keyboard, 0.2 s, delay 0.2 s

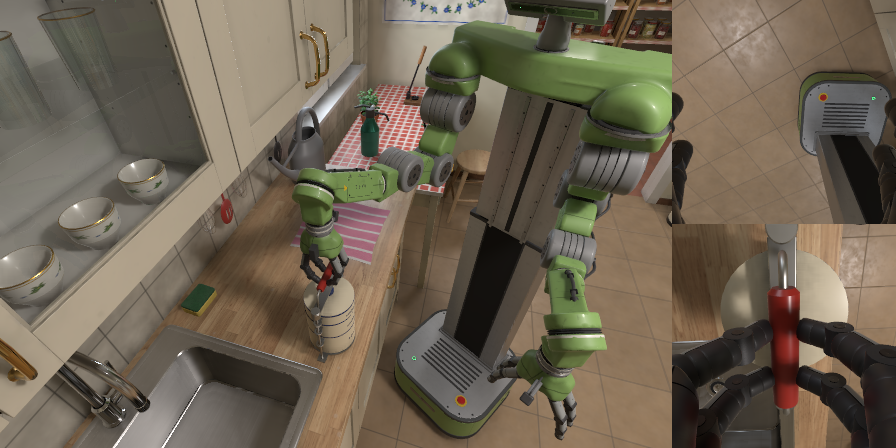R -59 678 587, 2 100 0, 94 -2 -33, 12, tips 19 -13 145, 18 15 146, -18 15 146, -18 -13 146. L 363 804 338, 0 100 0, -64 0 77, 126, tips 18 74 147, 18 -74 147, -18 -74 147, -18 74 147. Base. Camera 940, -3 66 75, 100 5 0

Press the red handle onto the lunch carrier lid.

R> x1 thumb 0 -20 10 index 0 29 17 middle 0 28 16 ring 0 -28 17
